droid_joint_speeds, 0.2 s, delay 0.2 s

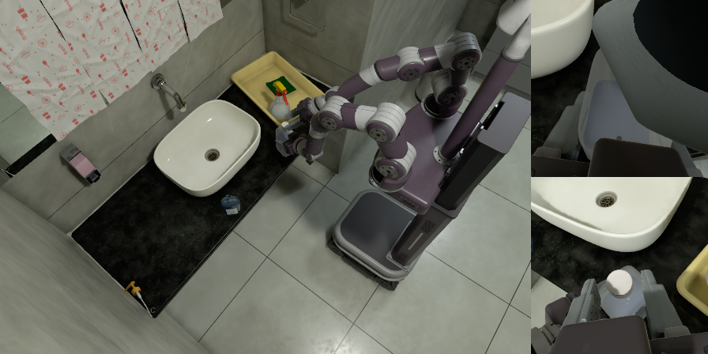R joints -38 5 89 37 40 0 -40, 509 163 221, 60 47 -65, 62 -79 0, 46. L joints 7 25 70 78 -26 -49 3, 524 174 102, 79 -24 -57, -29 -96 -1, 60. Torso joints 716. Camera -66 916 1442, 35 -35 -87, -78 -63 -6

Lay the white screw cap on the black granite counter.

[0.00, 0.21, -0.15, -0.06, -0.01, -0.01, 0.01, 0.52, 0.00, 0.00, 0.00, 0.00, 0.00, 0.00, 0.00, 0.45, 0.000]
